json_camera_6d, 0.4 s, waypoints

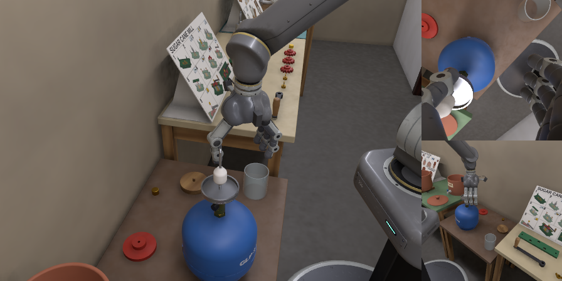R 77 23 874, -2 76 64, 93 -23 30, 104, tips 0 -65 176, 30 62 178, 0 63 178, -30 62 178. Base. Camera 865, -1 -81 -59
{"arm": {"position": [0.077, 0.023, 0.874], "rotation": [-0.372, -0.604, 0.705, 0.928, -0.225, 0.296], "gripper": 0.104, "thumb": [0.000, -0.065, 0.176], "index": [0.030, 0.062, 0.178], "middle": [0.000, 0.063, 0.178], "ring": [-0.030, 0.062, 0.178]}, "base": [0.000, 0.000, 0.000]}

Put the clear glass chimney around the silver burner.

{"arm": {"position": [0.133, 0.062, 1.017], "rotation": [-0.545, -0.618, 0.567, 0.834, -0.331, 0.441], "gripper": 0.104, "thumb": [0.000, -0.065, 0.176], "index": [0.030, 0.063, 0.178], "middle": [0.000, 0.063, 0.178], "ring": [-0.030, 0.062, 0.178]}, "base": [0.000, 0.000, 0.000]}
